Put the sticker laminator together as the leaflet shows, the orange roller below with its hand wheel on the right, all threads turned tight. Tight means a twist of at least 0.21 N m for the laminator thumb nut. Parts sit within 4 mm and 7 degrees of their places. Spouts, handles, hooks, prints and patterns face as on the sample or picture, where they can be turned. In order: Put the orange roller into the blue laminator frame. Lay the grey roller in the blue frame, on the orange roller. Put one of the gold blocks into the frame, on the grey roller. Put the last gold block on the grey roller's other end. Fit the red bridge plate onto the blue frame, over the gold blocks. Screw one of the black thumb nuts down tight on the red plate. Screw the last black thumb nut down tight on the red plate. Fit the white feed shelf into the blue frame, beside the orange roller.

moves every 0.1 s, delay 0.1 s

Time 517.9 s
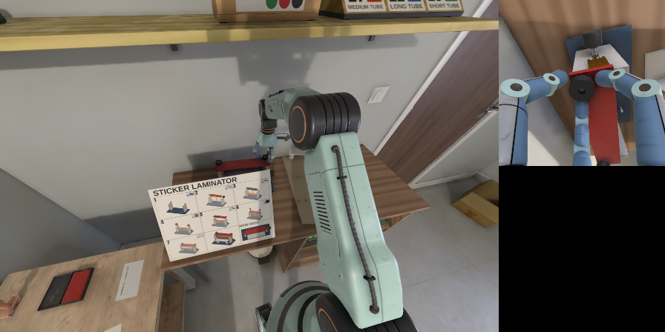C546 R520640405501600500463500407038t500473647i523513646m476514647e536544327

R500500500500467500500
hold
hold
hold
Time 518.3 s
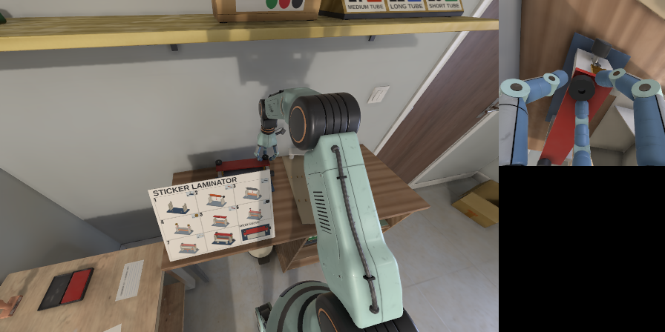C546 R520640405501600499502499400038t500473647i523513646m476514647e536543327

R501500500500500500500t500511500i491495501m510494500
Rt500505498i495498498m506497498
R500500500t500504500i497498500m504498500
Rt500503499i497498499m504498499
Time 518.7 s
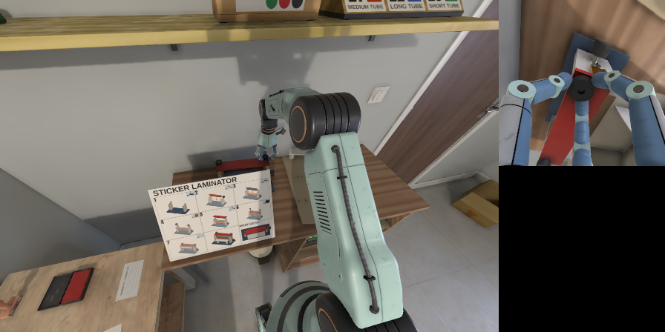C546 R520641405501600499502499400027t500479647i519511647m481511647e536543327

Rt500510497i489494496m511493495
Rt500515493i481489490m519489490
Rt500518492i479488488m521487488
Rt500515493i483490490m518489490
R500499500500513500500t500512495i486491493m514491492
R500499500500535500500
R500499500500550500500m514490492
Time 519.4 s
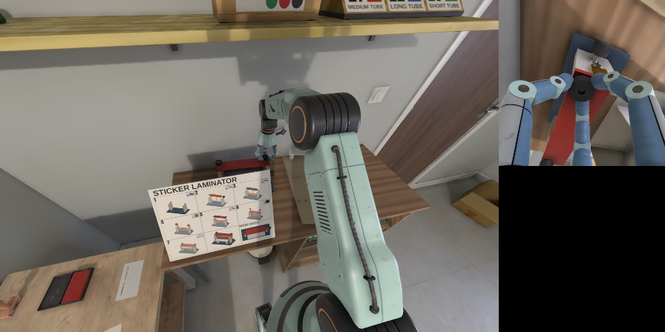C546 R520641405501600499487499401025t500480646i518510646m482511647e536543327

R500500500500556500500i485491492m515489492
R500500500500556500500t500514494i483490491m517488491
R501499500501555500500t500516493i481489489m518487489
R501500500501556500500t500517492i480488488m519486488
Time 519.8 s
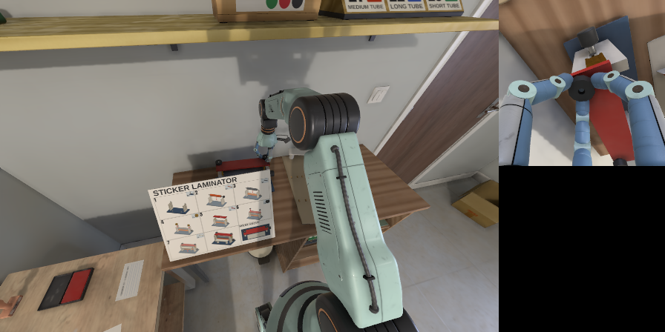C546 R520641405501600499418500442025t500480646i518510646m483511646e536544327

R501500500500557500500
R501499500500556500500
R501499500500556500500
R501500500500557500500
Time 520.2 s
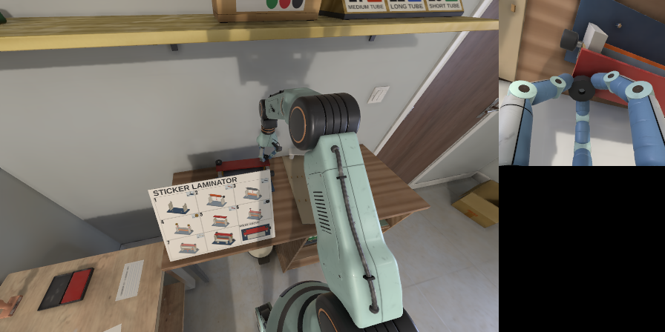C546 R520641405501600499403501523024t500480646i518510646m483511646e536544327

R501500500500556500500
R501499500500556500500
R501499500500556500500
R501500500500555500500
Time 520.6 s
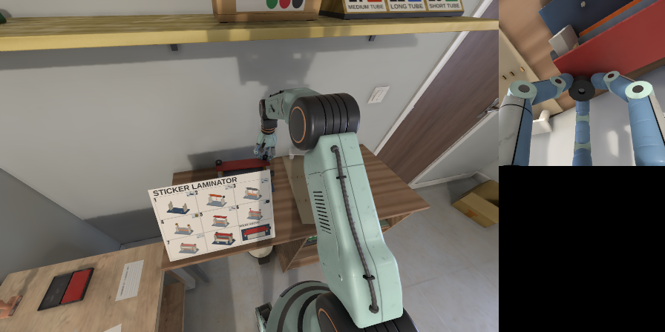C546 R520641405500600498454501589024t500480646i518510646m483511646e536544327

R501500499501555500500
R501499499501556500500m518485488
R501499499500555500500
R501500499500556500500
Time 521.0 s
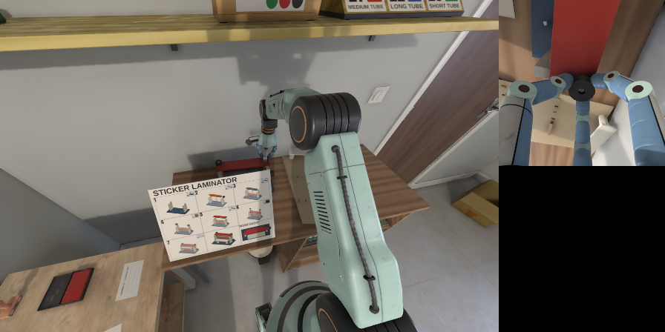C546 R520641405500600499535501594024t500480646i518510646m483511646e536543327

R501500499500556500500
R501499499500556500500
R501499499500557500500
R501500499500557500500
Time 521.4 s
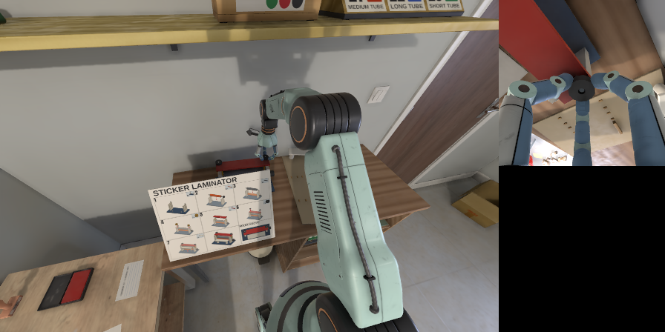C546 R520641405499600499593501537024t500480646i518510646m483511646e536543326

R500500499500557500500
R500499499500556499500i480489489m517484489
R500499499500555499500
R500500499500556500500
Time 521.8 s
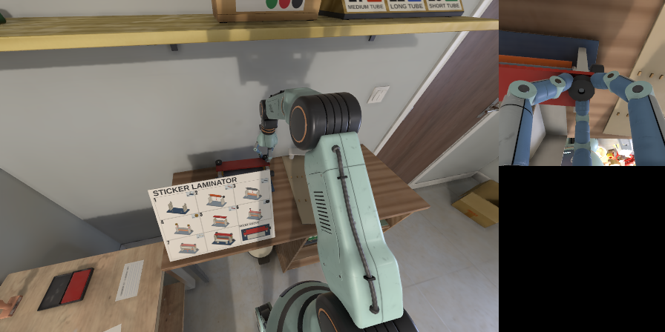C546 R520641405500600500589500454024t500480646i517510646m482510646e536543326

R500500499500555500500
R500499500500543500500
R500499500500521500500
hold
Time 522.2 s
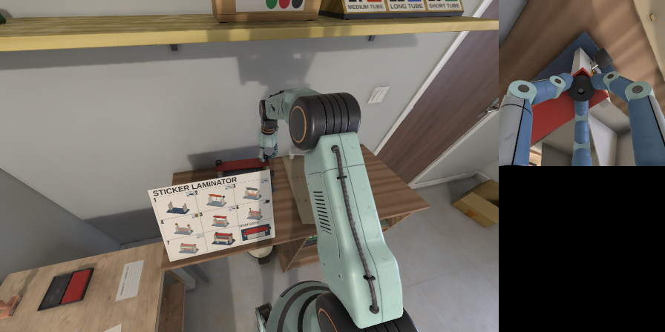C546 R520641405500600499539499408024t500480646i517511646m482510646e536543327

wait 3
Ri482487489m519486488
hold
hold
Rt500509496i490494495m510492495
Rt500501500i499500500m501500500
Rt500498500i502501500m498501500
Rt500496500i503502500m497502500
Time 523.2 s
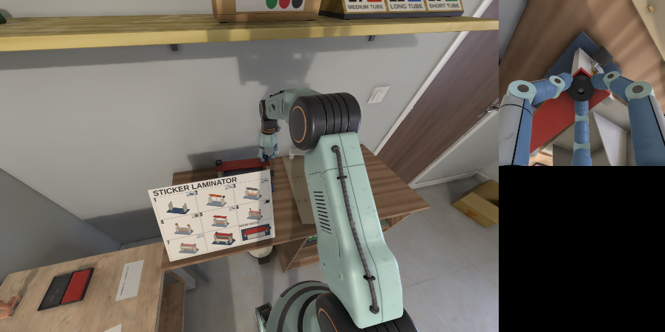C546 R520641405500600500537499407027t500479647i518511647m481511647e536543327

Rt500494499i505503499m495502499
Rm496502500
Rt500497500i503502500
Rm499501500
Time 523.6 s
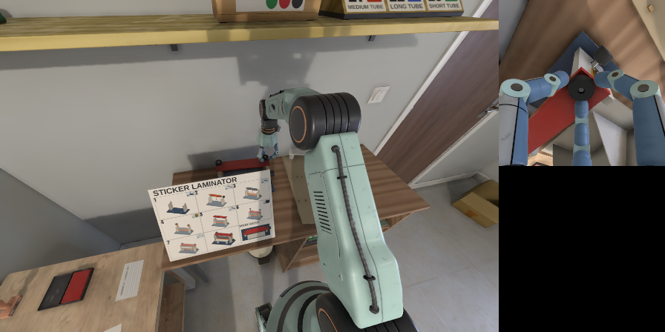C546 R520641405500600499537499407037t500473646i523514646m477513647e536543327

R500500500500488500500i501500501
R500500500500467500500
R500499500500452500500
R500499500499447500500
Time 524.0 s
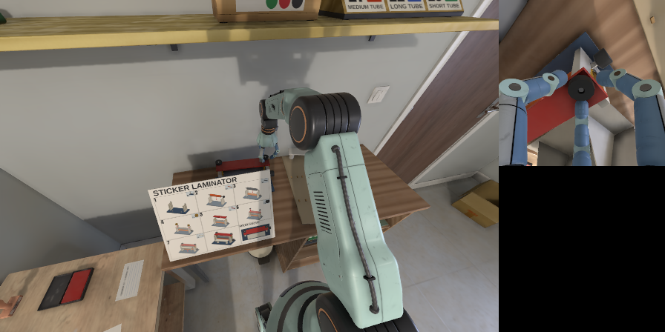C546 R520641405500600500565499424039t500472647i524514647m476514647e536543326

R500500499499446500500
R500500500500446500500
R500500500500447500500
R500500500500447500500
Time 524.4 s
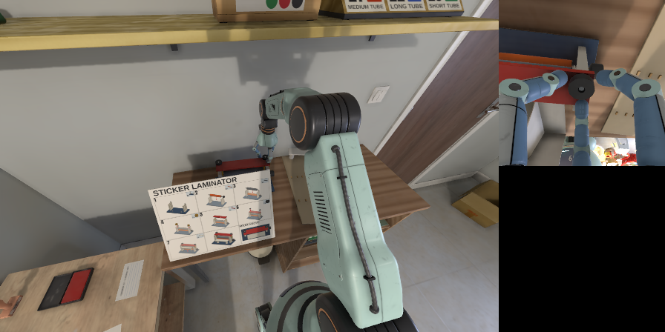C546 R520640405500600499600500495039t500472647i524514647m476514647e536543327

R500500500500447500500
R500500500499447500500
R500500500499447500500
R500500500500446500500
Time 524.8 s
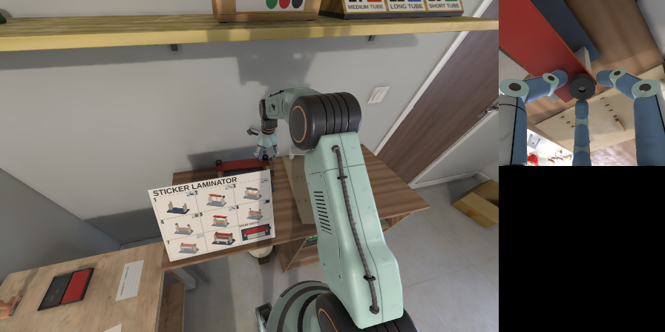C546 R520641405500600499573500568039t500472647i524514647m476514647e536544327

R500500500500447500500
R500500500500447500500
R500500500499446500500
R500500500499447500500
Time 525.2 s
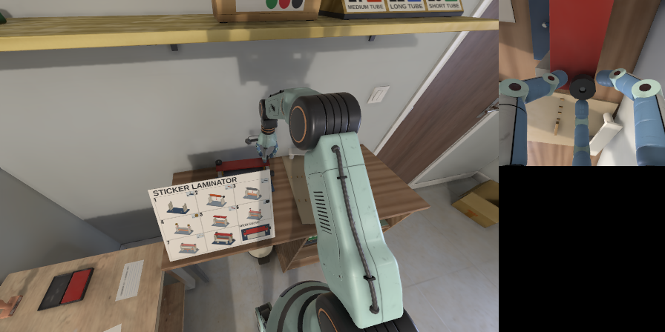C546 R520640405500600499500501600039t500472647i524514647m476514647e536543327

R500500500500448500500
R500500500500446500500
R500500500500447500500
R500500500500447500500
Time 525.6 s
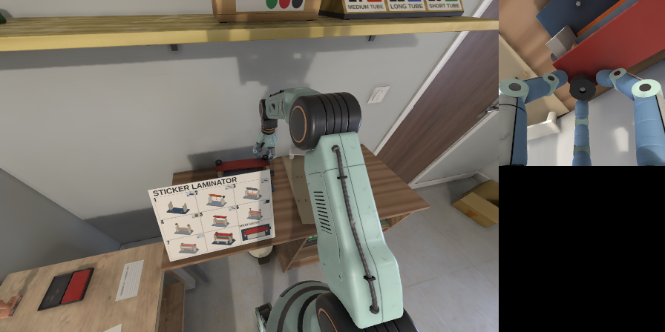C546 R520640405500600499428501569039t500472647i524514647m476514647e536543327

R500500500500459500500
R500500500500480500500
hold
hold
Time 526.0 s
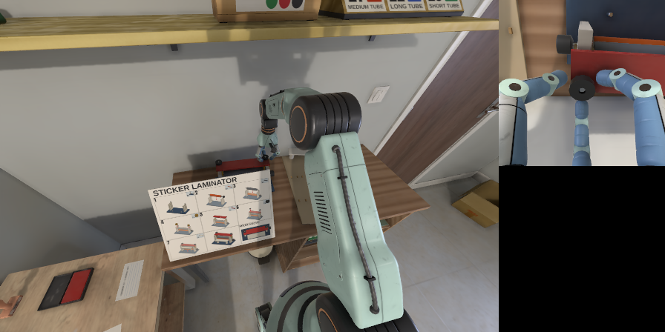C546 R520641405500600499404500529039t500472647i524514647m476514647e536543326

R500500500500500500500t500506500i494497500m505497500
Rt500504499i497498499m502499499
Rt500507498i490494496m510495497
Rt500504500i495497500m504498500
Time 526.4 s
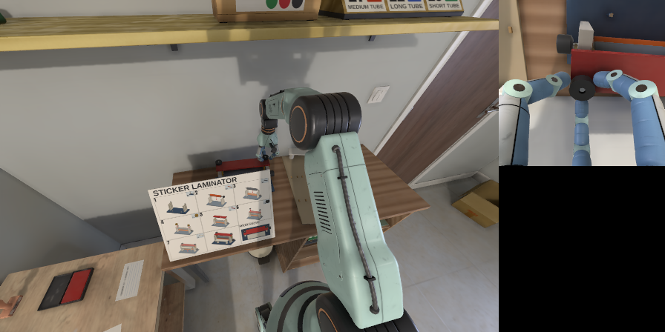C546 R520641405500600499404500529030t500477646i520511646m480512646e536543326

Ri501501501m500500501
Rt500501500i497499499m503499499
Rt500507496i488493493m512493494
Rt500514493i479488488m520488489
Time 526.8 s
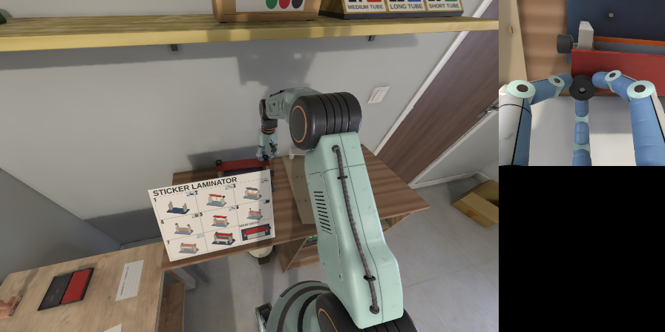C546 R520641405500600499404500529026t500479646i519511646m481511646e536543326

R500500500500504500500t500515492i478488487m521488487
R500499500500522499500t500514493i479489488
R500499500500542499500m520488488
R500499500500552500500i479490488
